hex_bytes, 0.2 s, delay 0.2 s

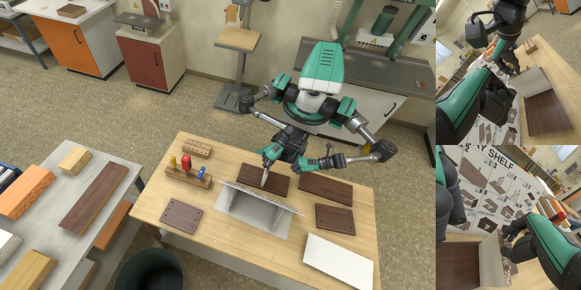R 313 1027 639, -9 99 -11, -77 -14 -63, 15, tips 15 32 124, 24 61 125, 6 62 125, -10 41 65, -22 39 59. L 435 999 600, -31 95 6, 94 31 -16, 0, tips 21 -44 80, 18 -48 125, 6 -44 74, -10 -41 66, -22 -39 60. Base. Camera 1209, 2 80 60, 100 -3 0

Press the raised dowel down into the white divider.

7FF8017AD800800800CDC800800800800800800800800800800800800800800800800800800800800800FFF800800800800800800800800800800800800800800800800800800
